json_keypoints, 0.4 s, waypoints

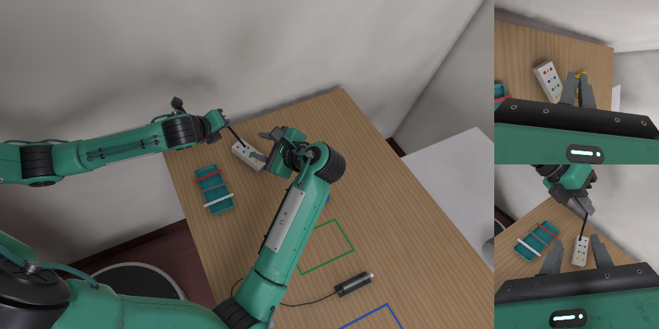R 589 -333 259, 28 78 -56, 90 0 44, 44. L 665 -192 183, 76 -16 -63, 43 -60 67, 7. Camera 167 -498 919, 46 22 -86, 43 -90 0
{"right": {"points": [555.9, -426.9, 325.6, 560.3, -332.8, 244.6, 617.8, -333.0, 272.8]}, "left": {"points": [574.1, -172.1, 258.6, 671.1, -199.9, 192.3, 659.7, -183.7, 174.2]}}

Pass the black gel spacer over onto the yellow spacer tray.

{"right": {"points": [578.1, -408.0, 323.1, 580.0, -317.4, 238.1, 635.9, -312.5, 268.8]}, "left": {"points": [569.3, -164.7, 278.5, 659.1, -190.3, 202.4, 646.9, -182.8, 188.1]}}
